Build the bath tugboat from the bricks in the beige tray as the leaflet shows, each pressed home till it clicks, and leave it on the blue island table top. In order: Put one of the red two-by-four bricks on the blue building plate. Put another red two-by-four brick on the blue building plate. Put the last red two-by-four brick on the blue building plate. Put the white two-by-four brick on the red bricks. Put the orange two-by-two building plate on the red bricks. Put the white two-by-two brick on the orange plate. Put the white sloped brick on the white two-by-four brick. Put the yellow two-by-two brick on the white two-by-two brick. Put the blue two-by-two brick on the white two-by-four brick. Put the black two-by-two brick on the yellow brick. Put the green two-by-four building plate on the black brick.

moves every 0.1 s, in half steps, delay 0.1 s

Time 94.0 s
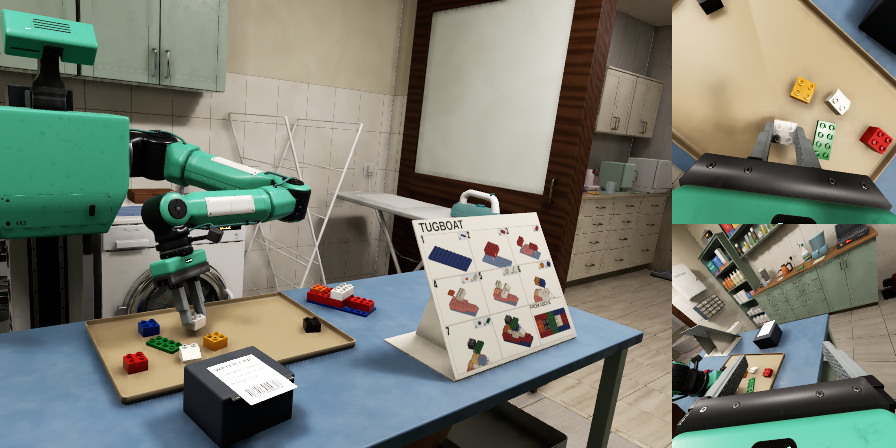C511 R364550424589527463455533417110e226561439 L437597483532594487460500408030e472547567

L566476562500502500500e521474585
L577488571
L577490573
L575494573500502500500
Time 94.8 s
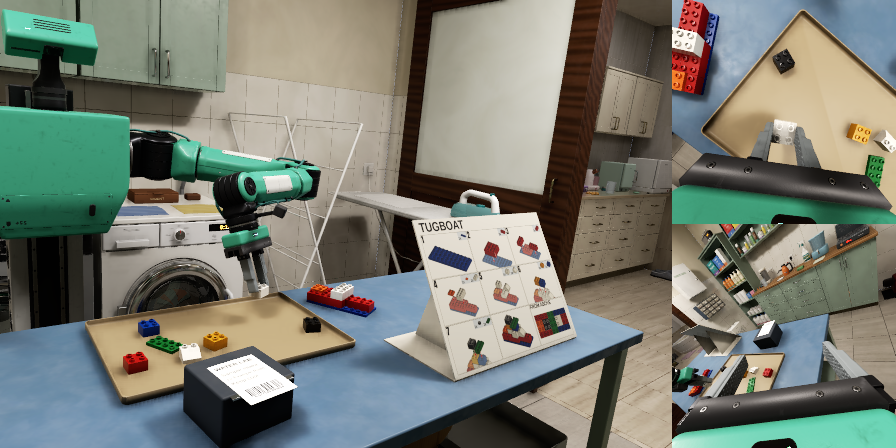C511 R364550424589527463455533417110e226561439 L466589509531594485457500410030e476539606

L577492571500502500500
L575492571
L575492571500502498500
L575490571
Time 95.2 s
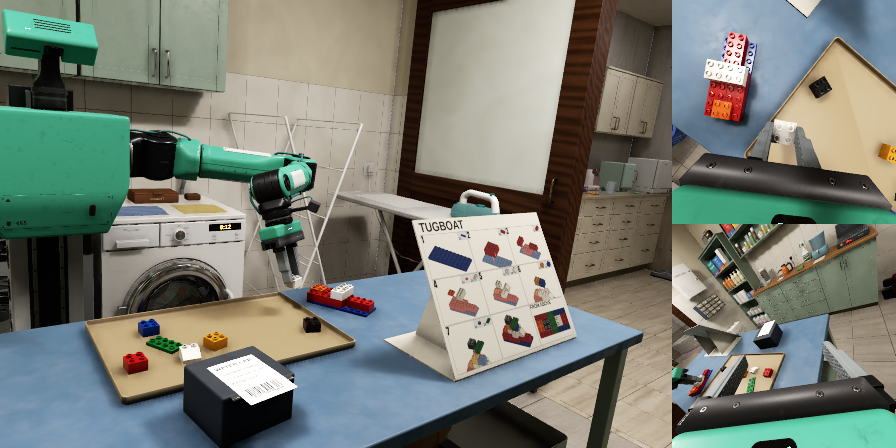C511 R364550424589527463455533417110e226561439 L483588524530594485456500410030e472535625

L573492570500502500500
L566498564500502500500
L558504554
L534514532
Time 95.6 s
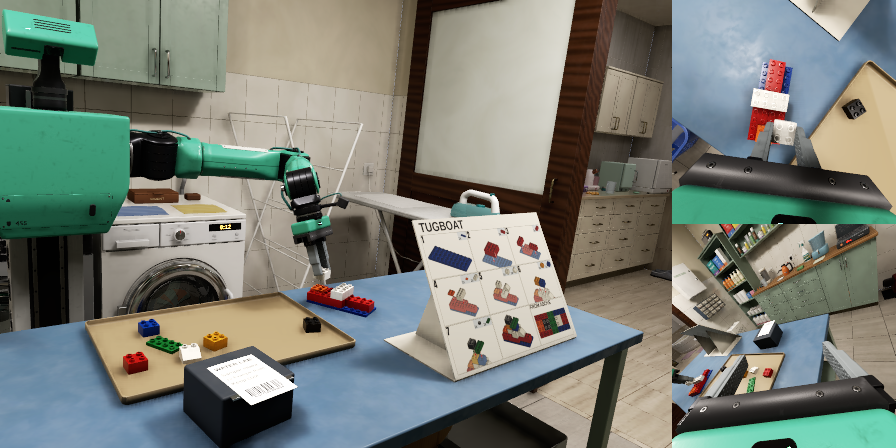C511 R364550425589527463455533417110e226561439 L499587539530594485455500411030e467533639

L511520511
L498514502
hold
hold
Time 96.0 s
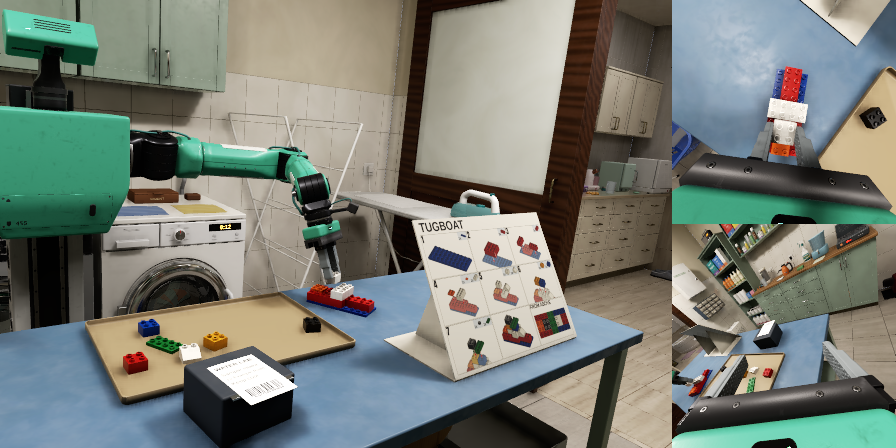C511 R364550424589527463455533417110e226561439 L503590543531594485455500411030e465532642

hold
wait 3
L498498498
hold
hold
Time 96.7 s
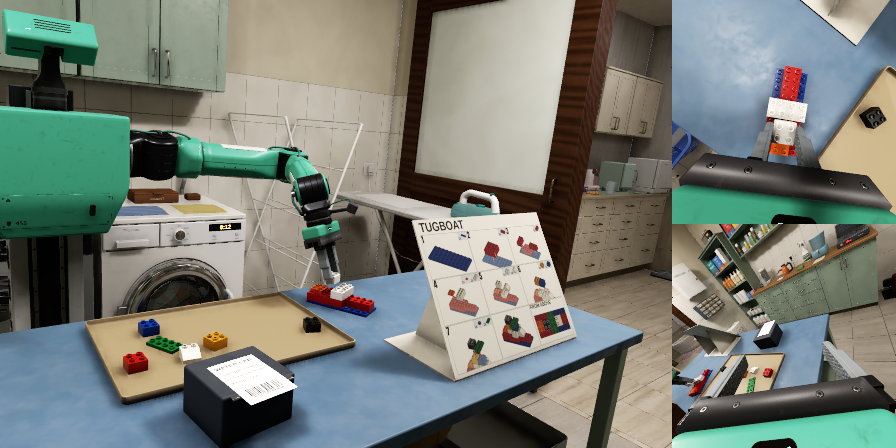C511 R364550425589527463455533417110e226561439 L503590543531594485455500411030e465532642

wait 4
L496502500500502500500
L494506500
L496512500
L500516500
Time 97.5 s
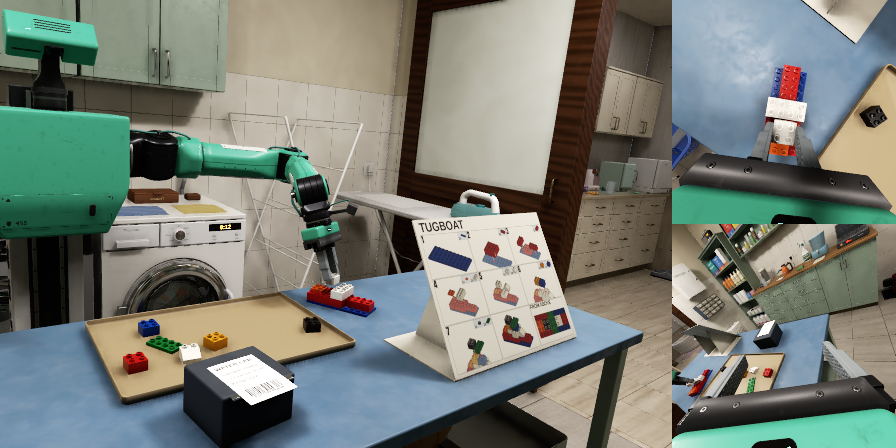C511 R364550424589527463455533417110e226561439 L503591543530594484454500411030e465532642

L500514500
L500510500
L500506500
L500506500
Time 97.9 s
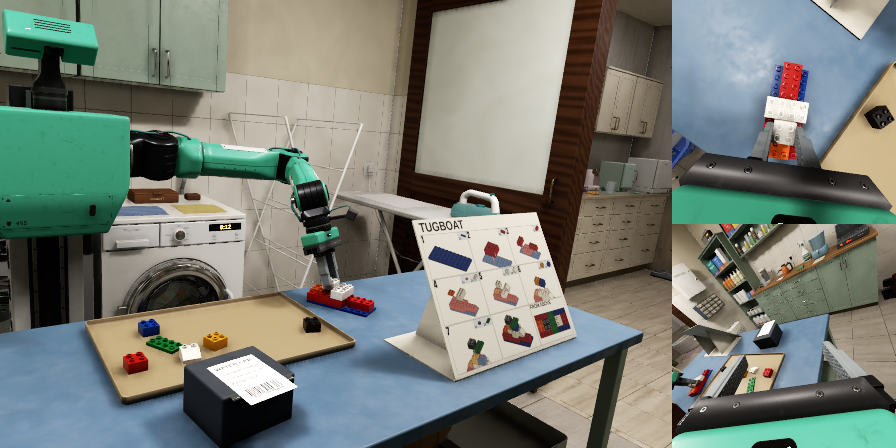C511 R364550424589527463455533417110e226561439 L503594543530594484454500411030e466533641

L498504500
L498504500
L496504500
L496504502
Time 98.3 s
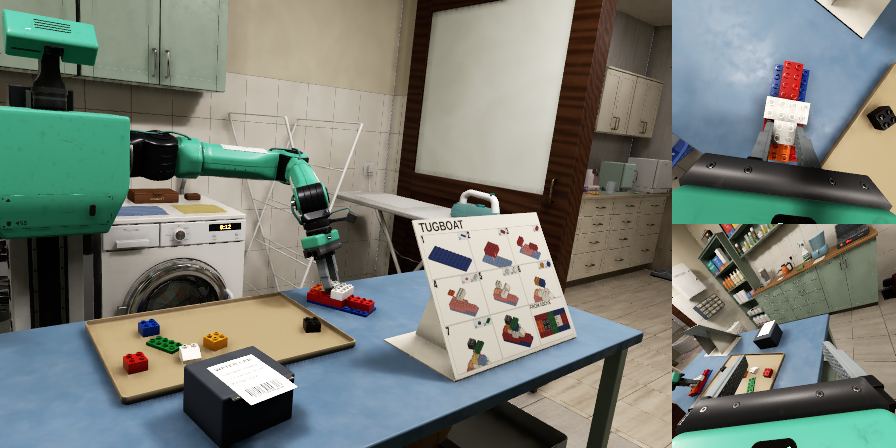C511 R364550424589527463455533417110e226561439 L503596542530594484454500411030e466533641

L498506502
L498510502
L498512502502500502500
L498514502
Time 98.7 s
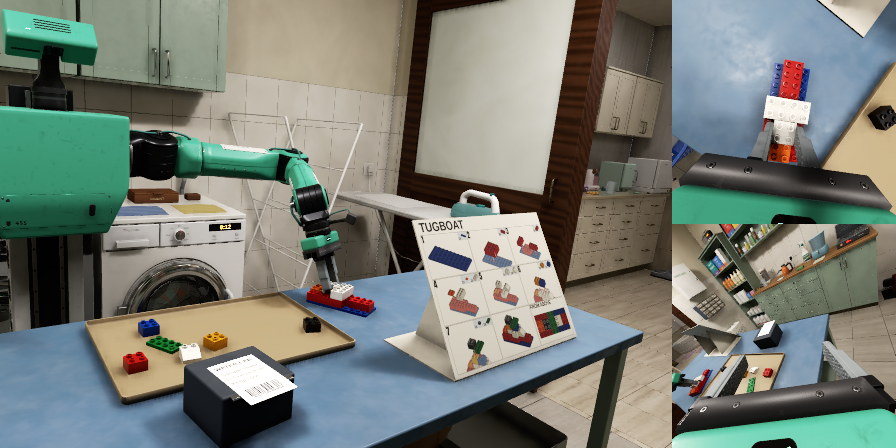C511 R364549425589527463455533417110e226561439 L503597542531594484454500411030e466533641

hold
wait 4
L498504500
L498498500500500502511
hold
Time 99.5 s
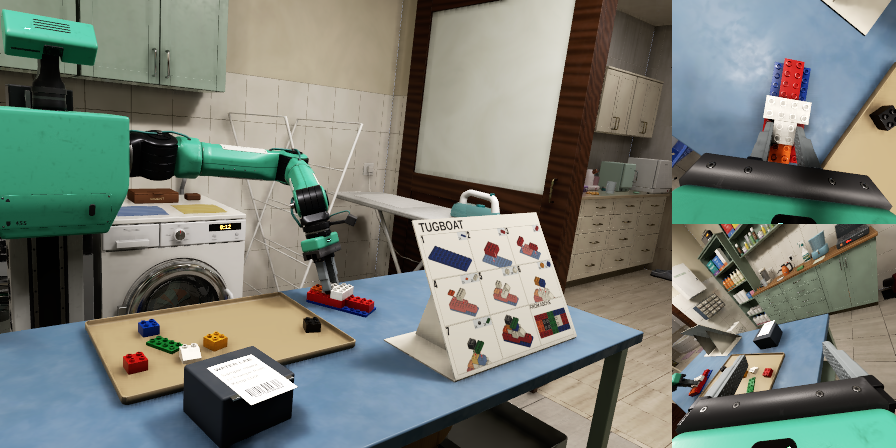C511 R364550424589527463455533417110e226561439 L503597542530594485454500411030e466534641

L498496500
L496496500
L496494500
L498486500
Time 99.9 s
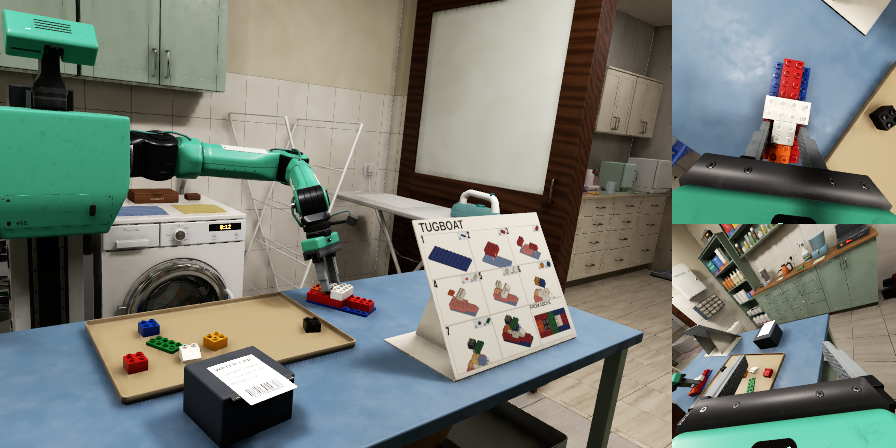C511 R364550424589527463455533417110e226561439 L503597542530594485454500411041e466534641

L498470500
L494446496e504488498
L485430485500504500500e507486490
L467446456500510500500
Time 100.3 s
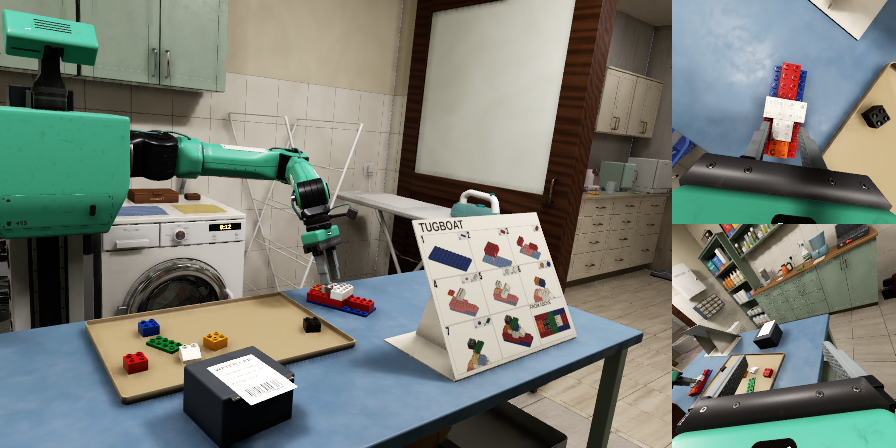C511 R364550425589527463455533417110e226561439 L502591542530594485454500411041e466532641

L447478427500514498500
L438498414500516498500
L438502412500516500500
L436504414500516500500
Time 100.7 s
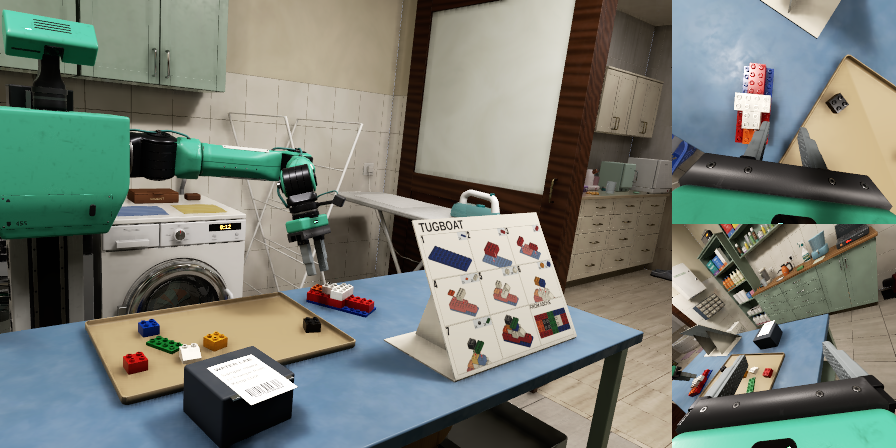C511 R364550424589527462455533417110e226561439 L493585528529594482446500416041e470533631

L434504414500516498500
L434504414498518498500e519512415
L436504414498518500500e515510413
L436504414498516500500e512506409
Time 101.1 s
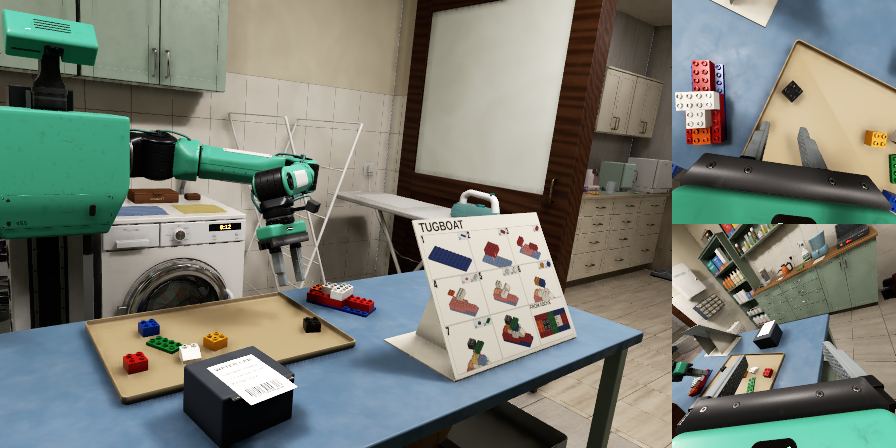C511 R364550424589527463455533417110e226560439 L479586509527594478436501423041e475536613

L436504414498516500500
L438502414500518498500
L436502412500518498500
L434504414498516500500
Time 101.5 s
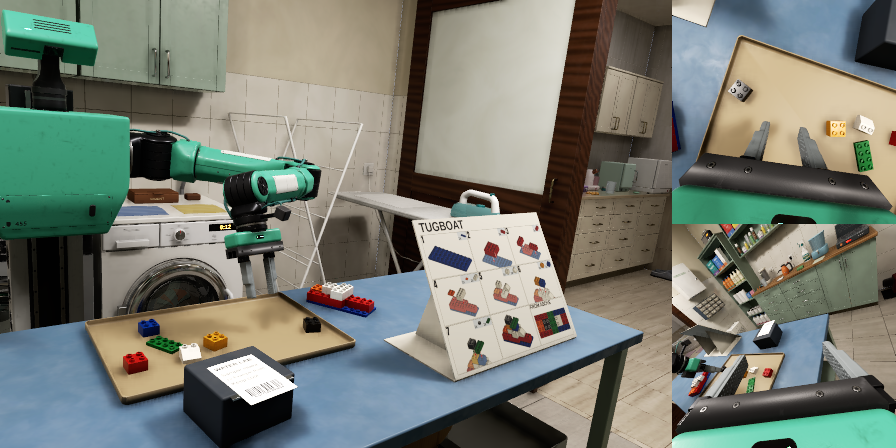C511 R364550424589527462455533417110e226561439 L466587490524594475427501432041e477538593

L437504416498516500500
L439502416498518500500
L437504416498518500500e478506407
L441508422498516500500e477506417
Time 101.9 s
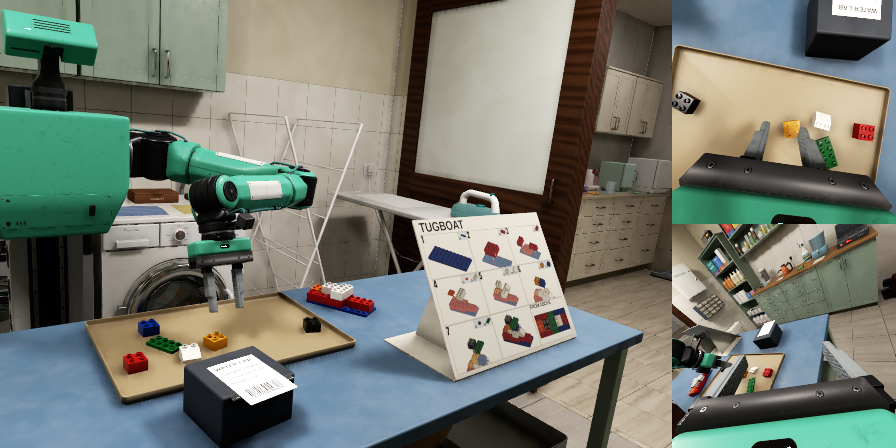C511 R364550424589527462455533417110e226561439 L452588471521594471418500442041e474541573

L450512433498512498500e475510427
L470520462498508500500e483512457
L489524489
L500514502
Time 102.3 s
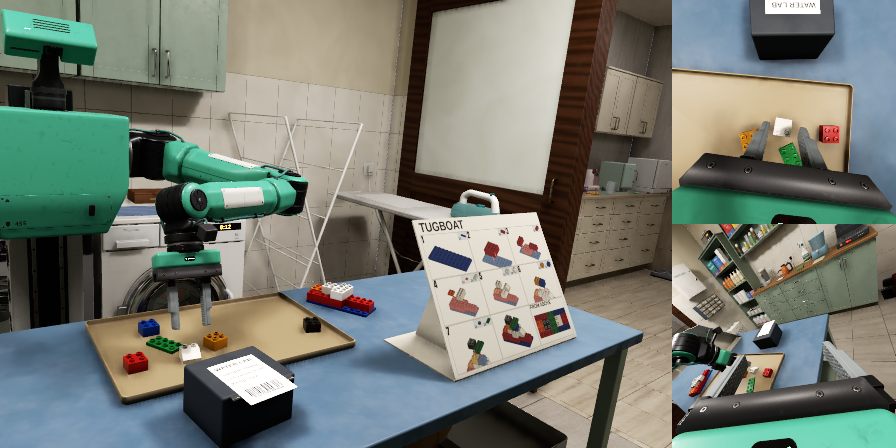C511 R363550424589527463455533417110e226561439 L441592456518593469413500450041e470542558

hold
L500498502
hold
hold
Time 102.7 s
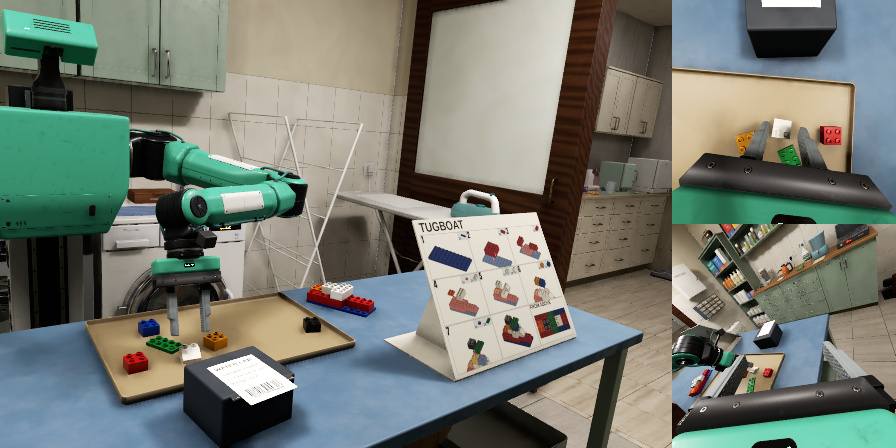C511 R364550424589527463455533417110e226561439 L441594456518593469413500450041e470543558

hold
L500500504
L500500506
hold
hold
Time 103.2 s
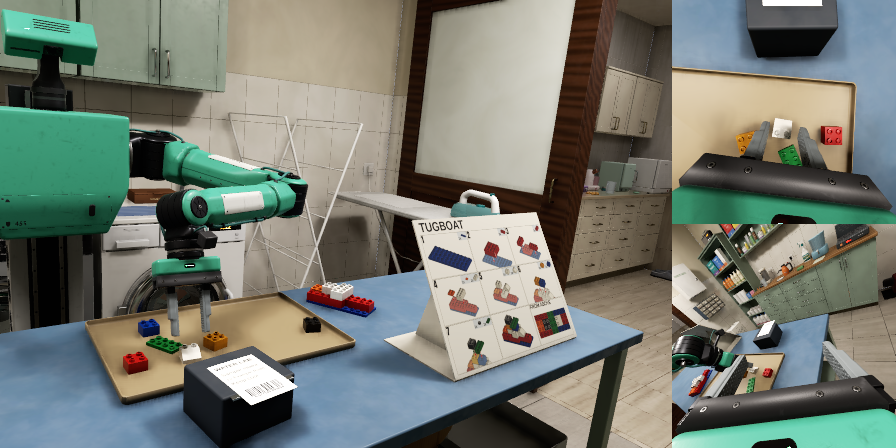C511 R364550424589527463455533417110e226561439 L442594457518593469413500450041e470543559

L500498502
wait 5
L500508502500500498500
L500520502
L498530502
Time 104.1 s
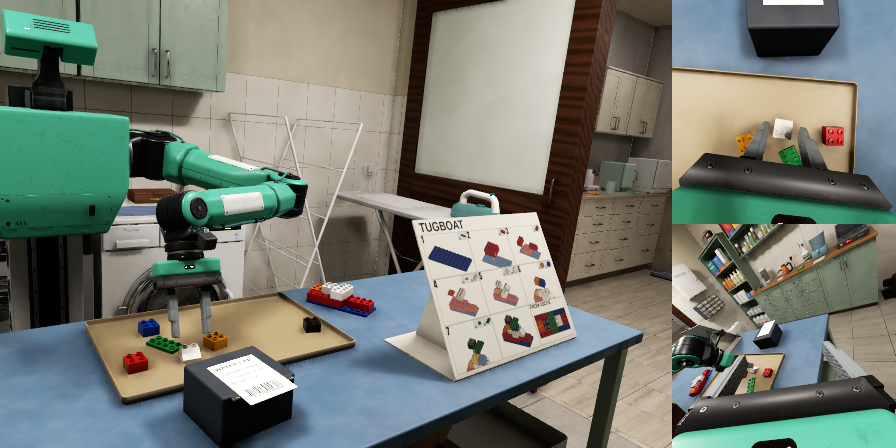C511 R364550424589527463455533417110e226561439 L442595457518593469413500450041e470544559

L500534502
L500528502
L500520502
hold
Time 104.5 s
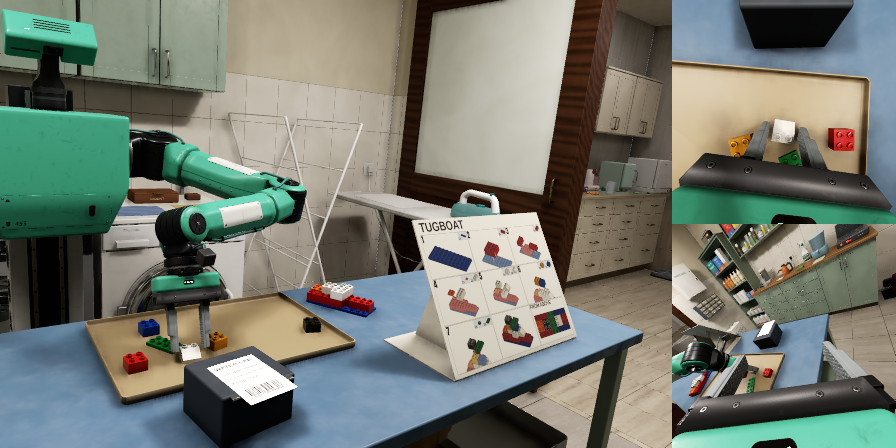C511 R364550424589527463455533417110e226561439 L442602457518593469413500450041e469547559

hold
hold
L500498502500500500460
L500498502500500500460
L500498502500500500468
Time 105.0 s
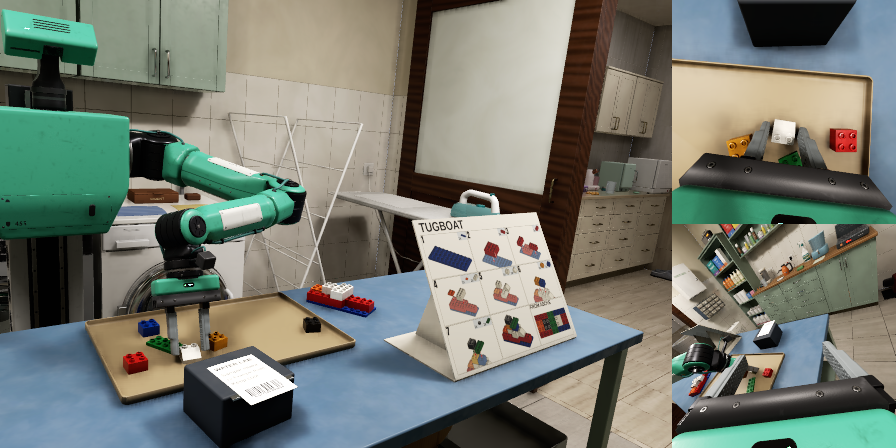C511 R364550424589527463455533417110e226561439 L442603457518593469413500450032e469548559

hold
L500492502
L500478502
L505460510498498500500
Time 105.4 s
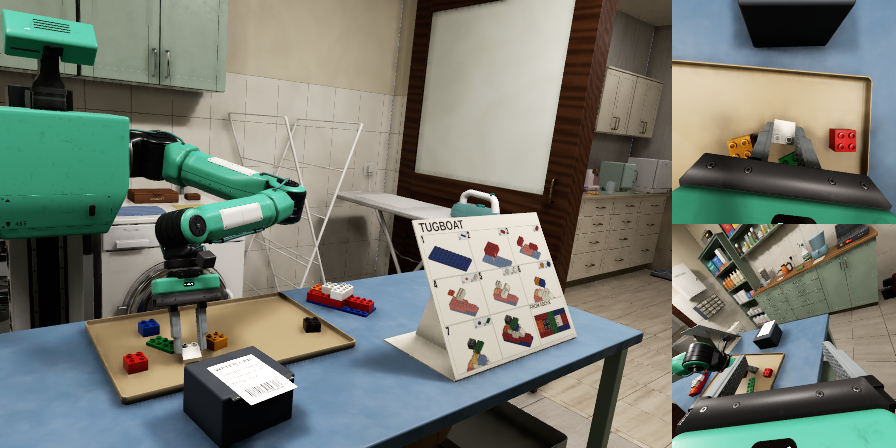C511 R364550424589527463455533417110e226561439 L442602457518593469413500450030e469547559

L515442521500496500500
L535444540500492500500
L558466560500488500500
L571488578500486502500e523486581
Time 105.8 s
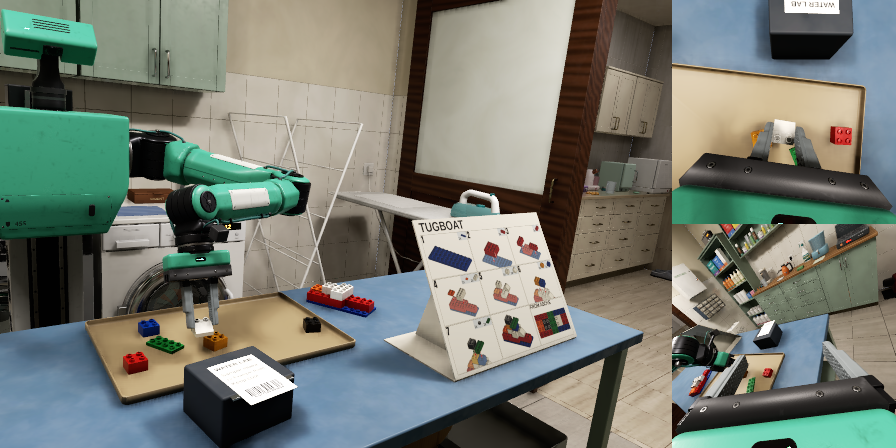C511 R363550424589526463455533417110e226561439 L447591462520593469416500446030e471543563

L577492581500484500500
L575492581500482500500
L573494580502482500500
L575494579502484500500
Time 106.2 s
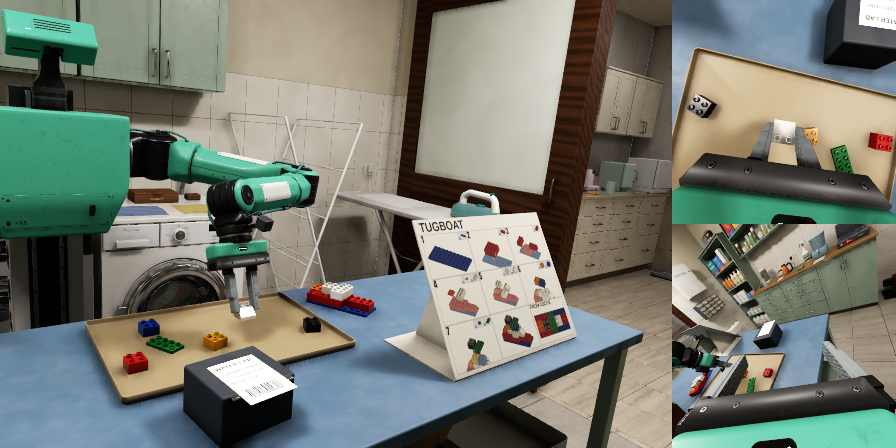C511 R364550424589527463455533417110e226560439 L464590479523593472423500436030e476540582

L575492579500484500500
L575492581500484500500
L575492581500484500500e497482574
L575492579500482500500
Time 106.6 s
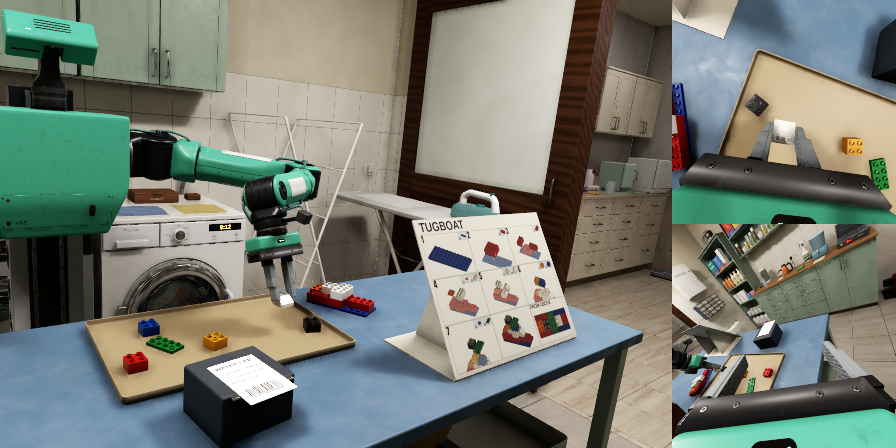C511 R364550424589527463455533417110e226561439 L480588497526593475431500428030e477539600

L573492580500482500500
L573492580500484500500
L573494580500484500500
L573494580500484500500
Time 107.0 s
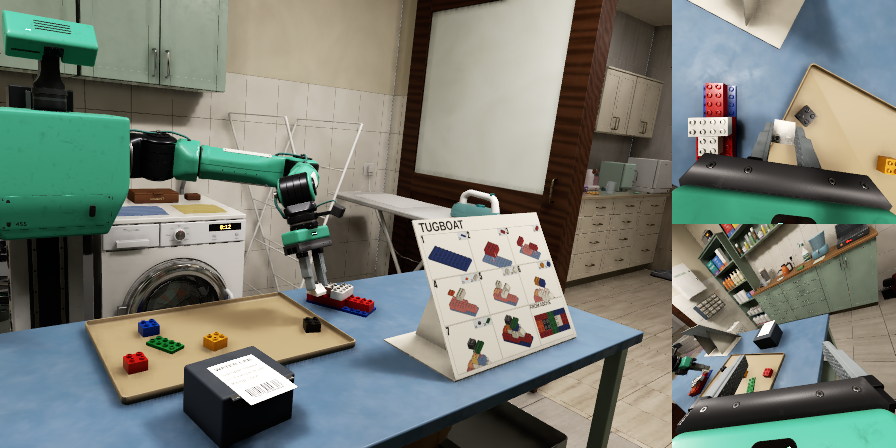C511 R364550424589527463455533417110e226561439 L497587514529593478441500419030e475536616

L575492581500482498500
L569494578500484498500
L565500570500486500500
L547508551500488500500
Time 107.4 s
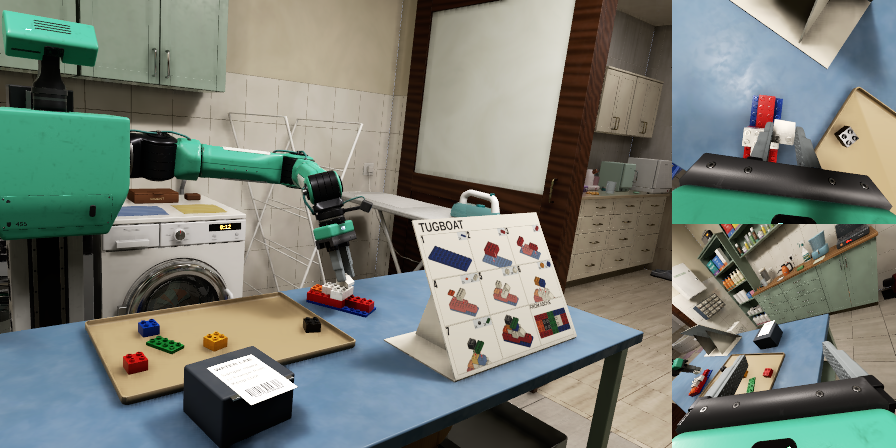C511 R364550425589527463455533417110e226561439 L513586530532593482451500413030e471534629

L522518527
L504518508
L498508500
hold
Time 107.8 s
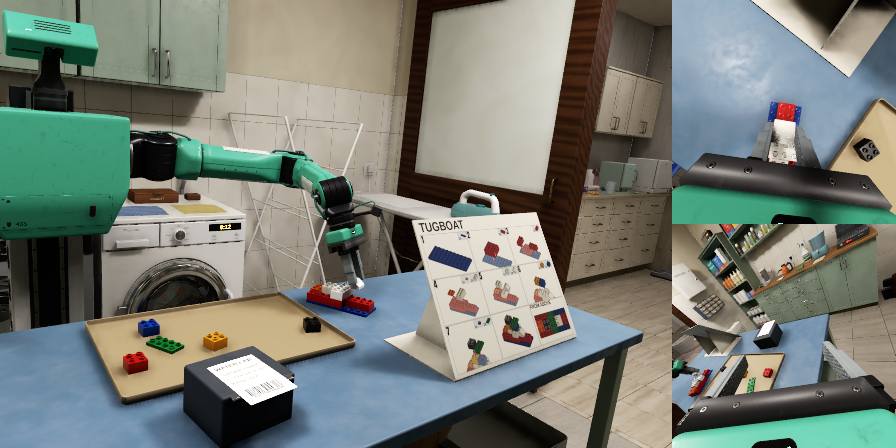C511 R364550424589527463455533417110e226561439 L518590535532593483455500411030e470535633

hold
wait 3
L496498498e503496492
Le503494492
hold
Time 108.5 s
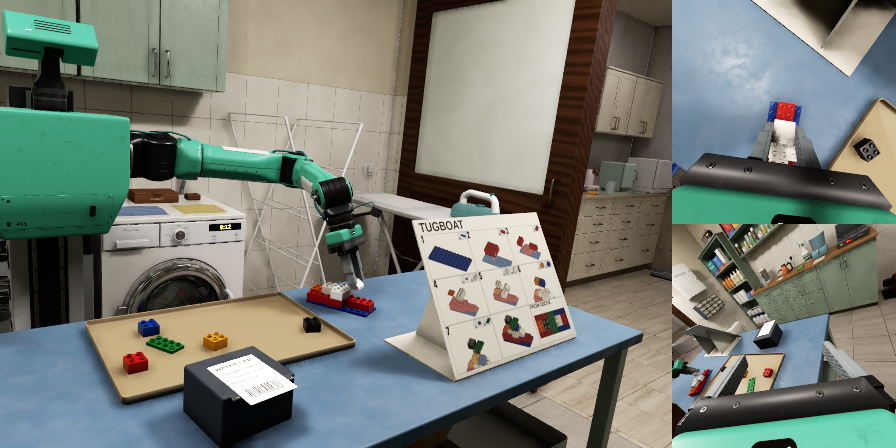C511 R364550425589527463455533417110e226561439 L517590535532593483455500411030e470534632

hold
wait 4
L500502500
L500508500502500500500
L498514500
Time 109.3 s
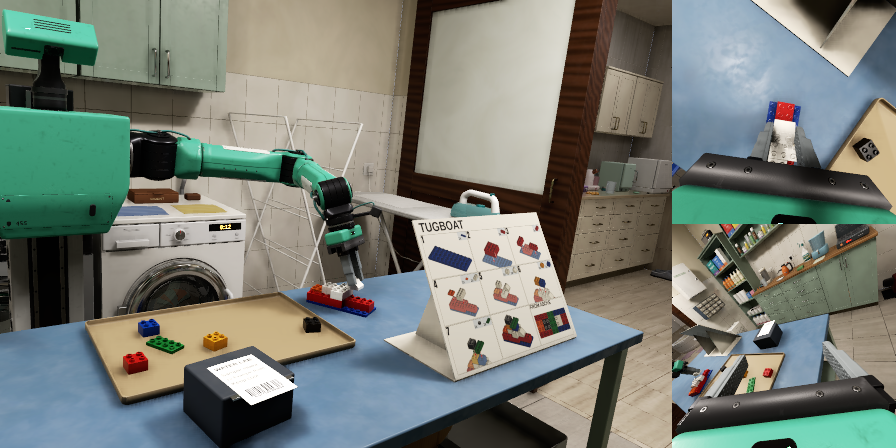C511 R364550424589527463455533417110e226561439 L517590535532593483455500411030e470534632

L496518500
L496516502
L496512504
L496508502
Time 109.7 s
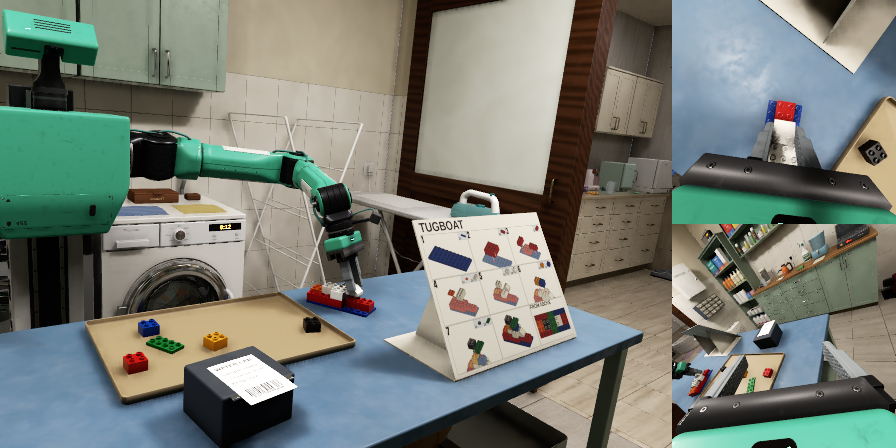C511 R364550424589527463455533417110e226561439 L517594535532593484455500411030e470535631

L498506500
L498504500
L498504502
L498506502
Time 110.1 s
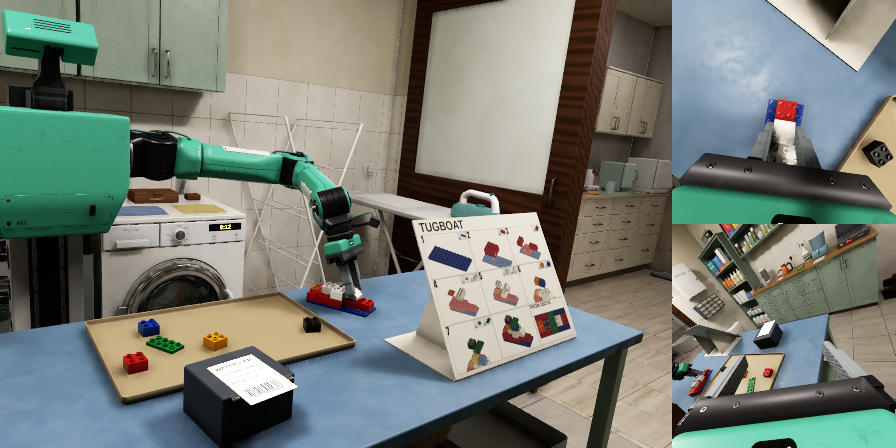C511 R364550424589527463455533417110e226561439 L517596535532593484455501411030e470535631

L498512500
L498514500
hold
hold
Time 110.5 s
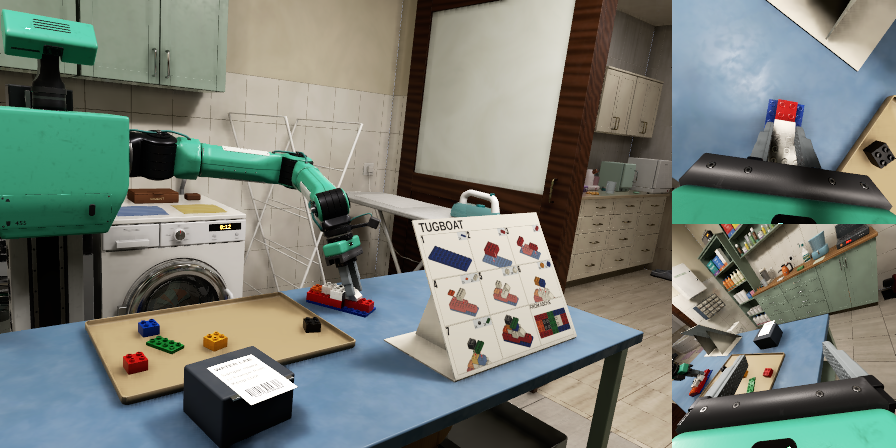C511 R364549425589526463455533417110e226561439 L517597535533593484455501411030e470535631

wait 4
L498504500
L496498500500500502511
hold
hold
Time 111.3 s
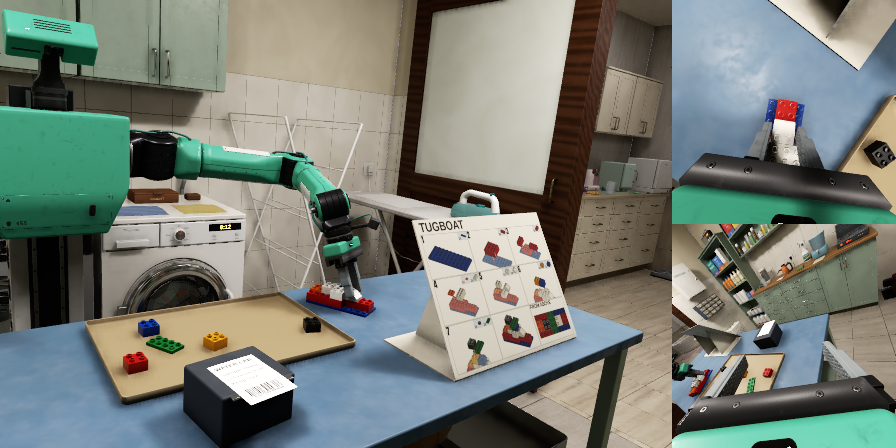C511 R364550424589527463455533417110e226561439 L517597535532593484455501411042e470535631

hold
L498494500
L498484500
L498470500
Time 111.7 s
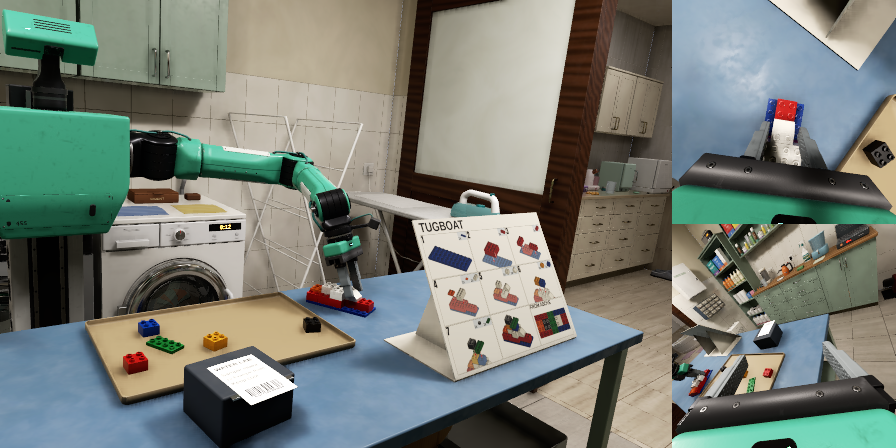C511 R364549425589527463455533417110e226561439 L517597535532593484455500411041e470535631

L492444497
L483430487
L458448463500504500500
L434478438500506500500
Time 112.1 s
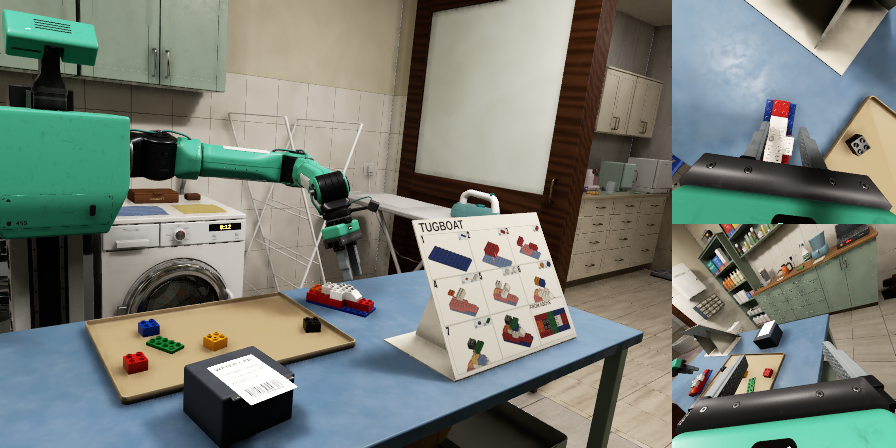C511 R364549425589527463455533417110e226561439 L514585533532593484454500411041e470534631

L423498427500506500500e519506445
L423504427500504500500e518504441
L421504427500504500500
L419506427500506500500
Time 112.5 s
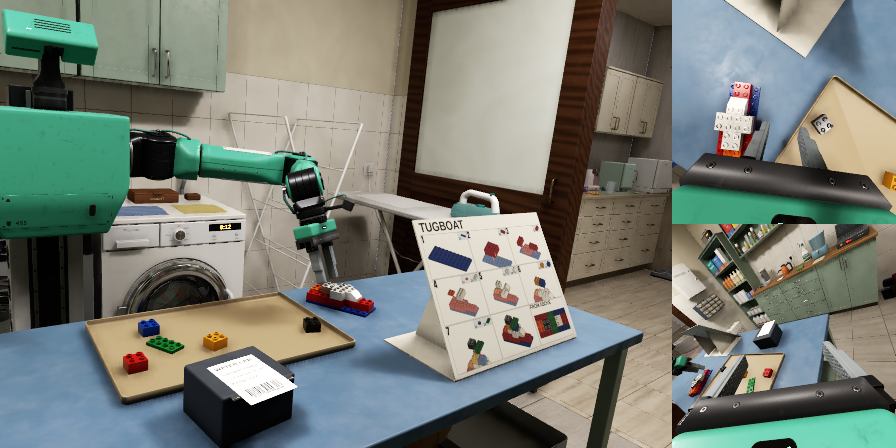C511 R364550424589527463455533417110e226561439 L498585517532593483451500413041e474534621

L421504427500506500500
L421504427500506500500
L421506427500506500500e509506419
L421506427500506500500
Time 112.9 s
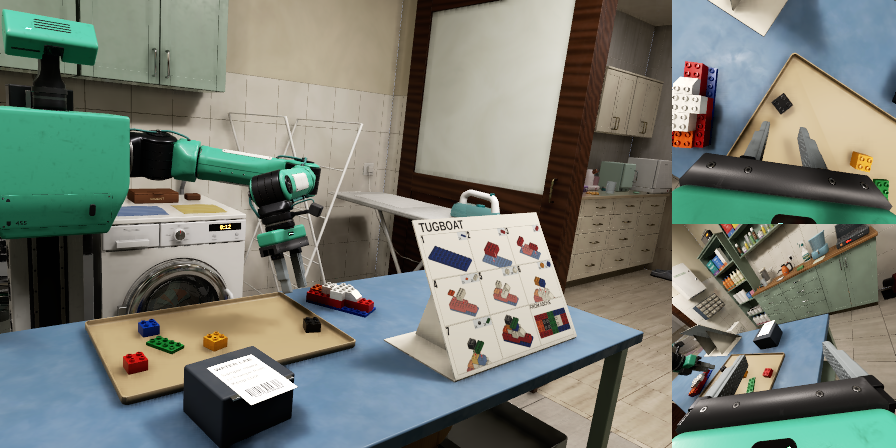C511 R364550424589527462455533417110e226561439 L481586501531593481447501415041e476537605

L421504427500506500500
L421504427498506502500
L423504427498506502500
L423504429500506500500
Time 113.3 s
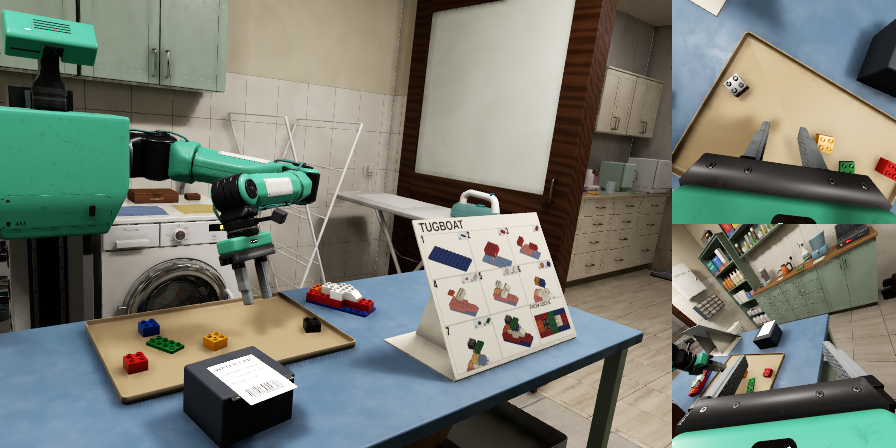C511 R364550424589527462455533417110e226561439 L464588484529593480443500418041e477539586

L428510434500506500500
L438514444
L462520468498502500500e487506455
L487524491e495506486
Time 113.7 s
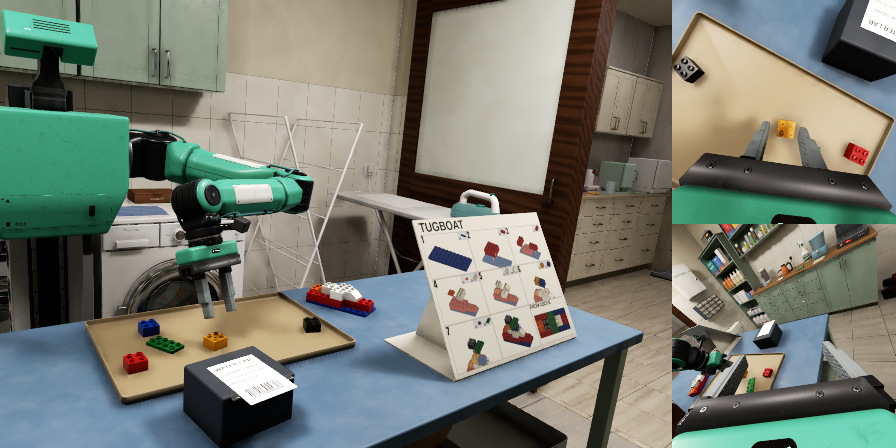C511 R364550424589527463455533417110e226561439 L450591471529594479441500420041e473542568

L498516502
hold
L500498502
hold
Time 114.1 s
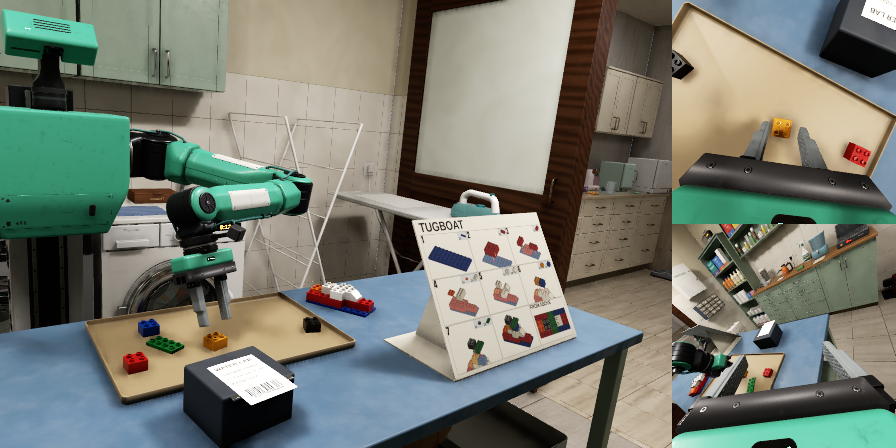C511 R364550424589527463455533417110e226561439 L449594470529593478440500420041e472543566

hold
hold
L502498504
hold
hold
